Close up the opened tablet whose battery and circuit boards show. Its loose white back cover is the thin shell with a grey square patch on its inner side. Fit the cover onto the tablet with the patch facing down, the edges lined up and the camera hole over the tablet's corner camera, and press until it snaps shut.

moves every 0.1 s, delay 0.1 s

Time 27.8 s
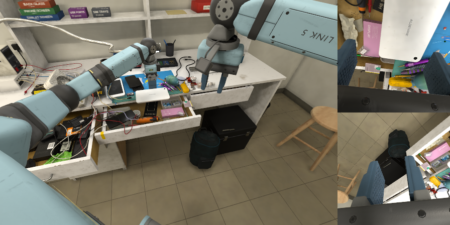C544 R528565339500600500406500535032e609533281 L475615425500600500479500598094e407588354

done
